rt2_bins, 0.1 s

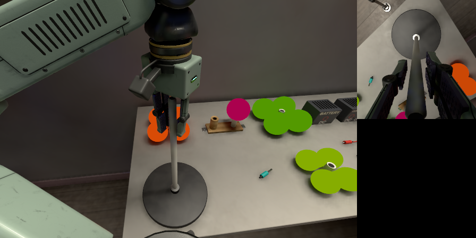R 492 -24 322, 0 0 -100, 63 78 0, 28. Base. Head -6 42. Camera 239 -9 566, 74 -8 -67, -11 -99 0

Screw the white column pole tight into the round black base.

0 128 128 128 129 128 128 233 128 128 128 128 128
